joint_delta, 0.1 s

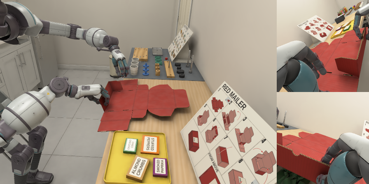R joints 43 45 -39 133 4 -57 64, 632 -83 896, 41 35 -84, 89 5 45, 3, tips 22 46 152, 30 73 152, 6 66 155. L joints 78 65 -59 112 92 -35 -20, 696 195 943, 19 -30 -94, -56 75 -35, 42, tips 21 -27 153, 30 -89 155, 5 -89 155. Torso joints 441. Base. Camera 847 -1011 1460, -3 88 -47, 100 4 3

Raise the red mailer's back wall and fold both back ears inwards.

R500500500499501500501497t499510497i500499499m501490495 L509447532405656403261501t500500500 B500500500
